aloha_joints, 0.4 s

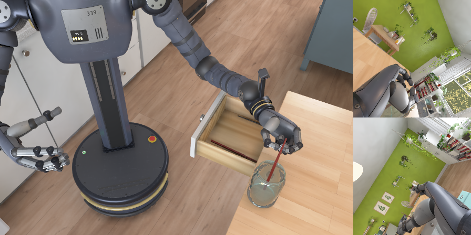R joints 35 27 -16 106 -91 40 -121, 576 -70 417, -6 98 16, 100 6 3, 96, tips 15 -12 123, 21 106 124, 4 106 125, -13 107 122, -28 104 102. L joints 14 32 11 100 33 -29 88, 657 415 287, 84 -55 -2, -55 -84 1, 0, tips 18 -34 106, 19 -54 108, 6 -45 63, -10 -43 56, -22 -42 51. Torso joints 706. Camera 1013 70 905, -64 16 -75, 24 97 0
[0.239, 0.550, 0.191, 1.739, 0.569, -0.506, 1.542, 0.00, 0.018, -0.034, 0.106, 0.019, -0.054, 0.108, 0.006, -0.045, 0.063, -0.010, -0.043, 0.056, -0.022, -0.042, 0.051, 0.608, 0.467, -0.275, 1.848, -1.593, 0.698, -2.111, 1.00, 0.015, -0.012, 0.123, 0.021, 0.106, 0.124, 0.004, 0.106, 0.125, -0.013, 0.107, 0.122, -0.028, 0.104, 0.102, 0.706]

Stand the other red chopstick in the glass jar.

[0.085, 0.864, 0.162, 1.776, 0.857, -0.370, 1.411, 0.17, 0.017, -0.025, 0.107, 0.017, -0.068, 0.108, 0.006, -0.044, 0.070, -0.010, -0.041, 0.063, -0.022, -0.039, 0.056, 0.608, 0.468, -0.275, 1.848, -1.593, 0.698, -2.111, 1.00, 0.015, -0.012, 0.123, 0.021, 0.106, 0.124, 0.004, 0.106, 0.125, -0.013, 0.107, 0.122, -0.028, 0.104, 0.102, 0.706]
